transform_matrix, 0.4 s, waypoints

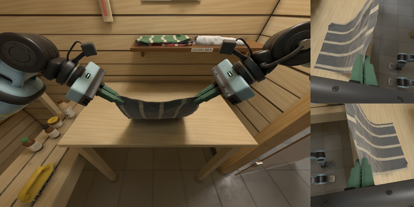R 470 -135 1049, 14 62 -77, 98 0 18, 2. L 472 114 1045, 12 -68 -72, -99 1 -17, 2. Base. Head 0 42. Camera 216 0 1261, 74 0 -67, 0 -100 0
right matrix: -0.117 0.983 0.141 0.470 0.783 0.004 0.621 -0.135 0.610 0.184 -0.771 1.049; gripper: 0.002
left matrix: -0.120 -0.986 0.117 0.472 -0.733 0.008 -0.680 0.114 0.669 -0.168 -0.724 1.045; gripper: 0.002
base: 0.000 0.000 0.000
head: -0.002 0.732

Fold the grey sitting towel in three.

right matrix: -0.039 0.998 0.041 0.452 0.814 0.008 0.581 -0.134 0.580 0.056 -0.813 1.121; gripper: 0.000
left matrix: -0.033 -0.999 0.026 0.456 -0.733 0.007 -0.680 0.117 0.679 -0.041 -0.733 1.117; gripper: 0.000
head: -0.004 0.732
